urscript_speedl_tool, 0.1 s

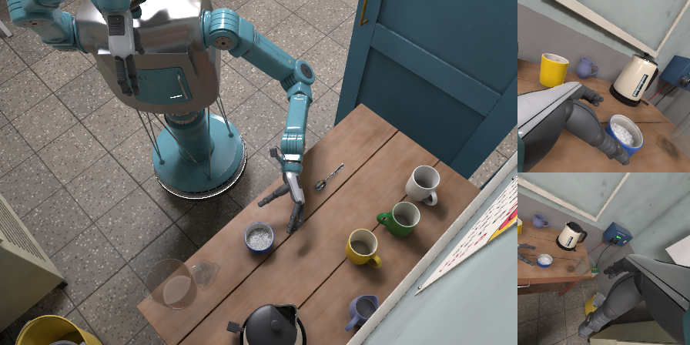R -312 740 649, 0 100 0, -2 0 -100, 96, tips 15 -12 123, 21 106 124, 4 106 125. L -6 1171 456, -64 42 -64, -70 0 71, 96, tips 15 12 123, 21 -106 124, 4 -106 125. Camera 2048, -4 89 46, 100 5 0

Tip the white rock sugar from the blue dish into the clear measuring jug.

speedl(in_tool([0.000, 0.000, 0.000, 0.00, 0.00, 0.00]), a=5) # right
rq_move(0) # right
set_thumb([0.000, 0.000, 0.000]) # right
set_index([0.000, 0.000, 0.000]) # right
set_middle([0.000, 0.000, 0.000]) # right
speedl(in_tool([-0.037, 0.007, 0.130, 0.00, 0.00, 0.00]), a=5) # left
rq_move(0) # left
set_thumb([0.000, 0.000, 0.000]) # left
set_index([0.000, 0.000, 0.000]) # left
set_middle([0.000, 0.000, 0.000]) # left
